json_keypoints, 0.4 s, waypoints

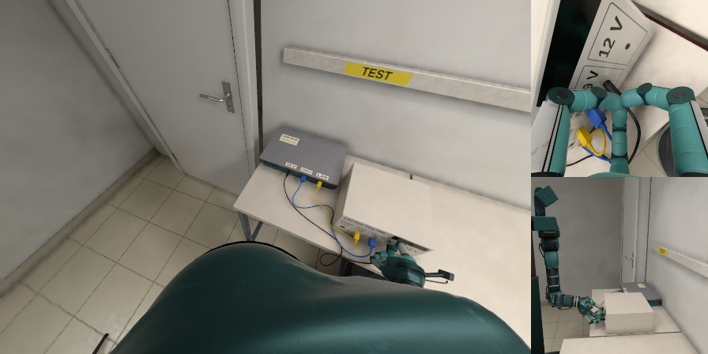R 103 -449 840, 50 -46 -73, -54 49 -68, 1, tips 0 -5 134, 9 5 137, -9 5 137. Base. Head -17 55. Camera 99 -22 1467, 55 -17 -82, -30 -96 0
{"arm": {"points": [42.8, -393.7, 927.8, 108.6, -454.4, 847.2, 97.3, -444.0, 832.9], "thumb": [0.0, -5.3, 133.7], "index": [9.1, 5.3, 137.3], "middle": [-9.1, 5.3, 137.0]}, "base": [0.0, 0.0, 0.000], "head": [-0.300, 0.960]}

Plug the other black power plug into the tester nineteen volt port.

{"arm": {"points": [44.0, -394.1, 927.7, 115.0, -459.5, 853.7, 93.2, -439.5, 826.1], "thumb": [0.0, -19.9, 136.0], "index": [16.7, 9.8, 136.5], "middle": [-16.8, 9.8, 136.2]}, "base": [-0.1, 0.0, 0.000], "head": [-0.297, 0.959]}
